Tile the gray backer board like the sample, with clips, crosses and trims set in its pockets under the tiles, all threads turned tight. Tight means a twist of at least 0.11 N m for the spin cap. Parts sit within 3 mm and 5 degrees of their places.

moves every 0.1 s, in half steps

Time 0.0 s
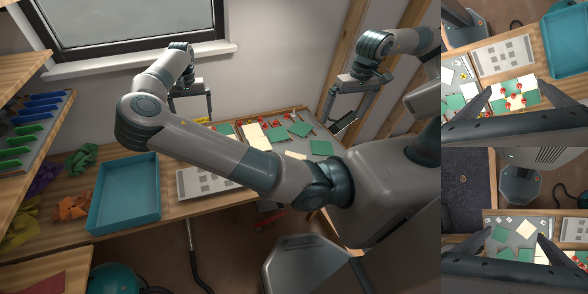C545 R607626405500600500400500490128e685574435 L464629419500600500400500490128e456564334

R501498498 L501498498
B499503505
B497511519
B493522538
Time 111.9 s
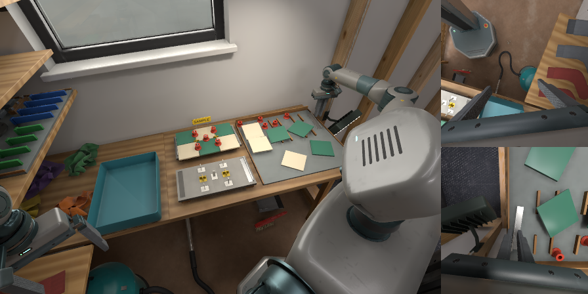C545 R635693500500600500400500490014e665620421 L408629284500600500424500435128e435562204

R498544500
R500538498
R500532498
R501522498
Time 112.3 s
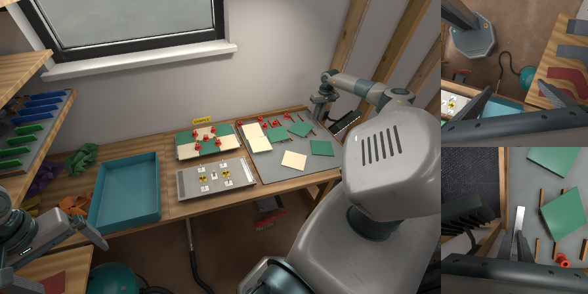C545 R634699500500600500401500490014e664621421 L408629284500600500424500435128e435562204

hold
hold
R501498498502498500486
hold
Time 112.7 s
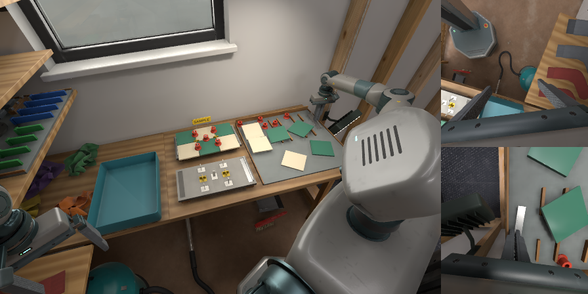C545 R634700500500600500401500490003e664622421 L408629284500600500424500435128e435562204

hold
R500498498500500500500
R500498498
hold
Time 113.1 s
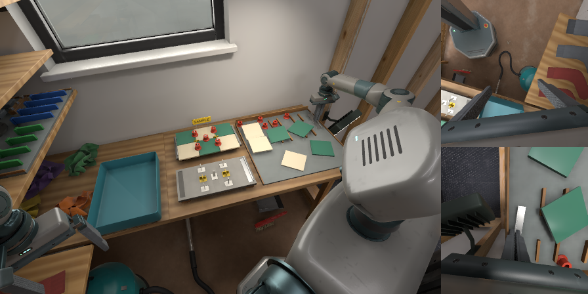C545 R634700500500600500401500489003e664622421 L408629284500600500424500435128e435562204

hold
R500468498
R500436498
R499396496500502500500
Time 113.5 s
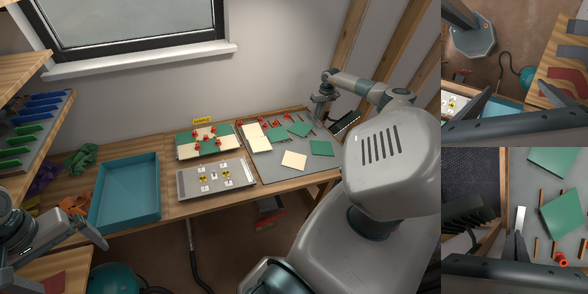C545 R634695500500600500401500489003e665621421 L408629285500600500424500435128e435562204

R492374492500504500500
R466380477500516500500
R437402461500528498500
R411440447500540498500
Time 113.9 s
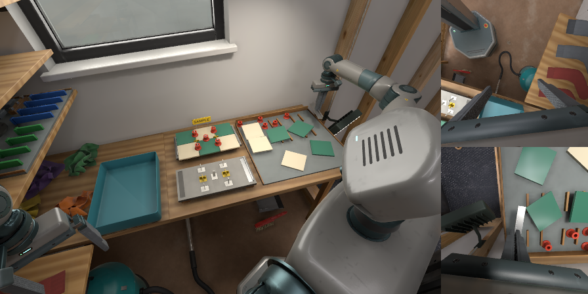C545 R629677497500600501400500499003e666617420 L408629284500600500424500435128e435562204

R395468438500546498500
R388488434500550500500
R386496432500550500500
R385498430500550500500e477498518
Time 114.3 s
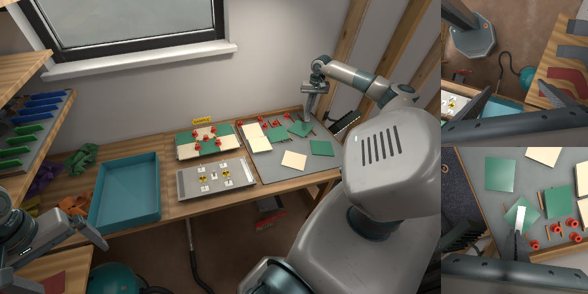C545 R613675488502600501403501522003e665617421 L408629284500600500424500435128e435562204

R385498430500550500500
R387498432500552500500
R386498432500552500500
R387498432502552500500
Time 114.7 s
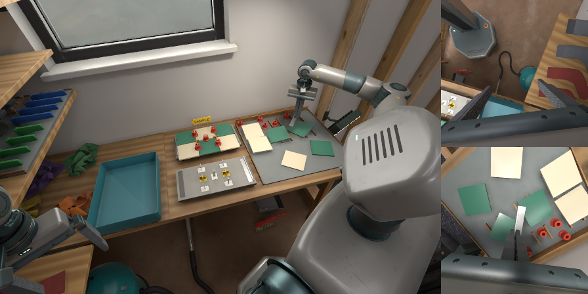C545 R592675476503600501415502552003e659617425 L408629284500600500424500435128e435561204

R386498432502552500500
R387498432502552500500e438500535
R387498432502552500500
R387496432502552501500
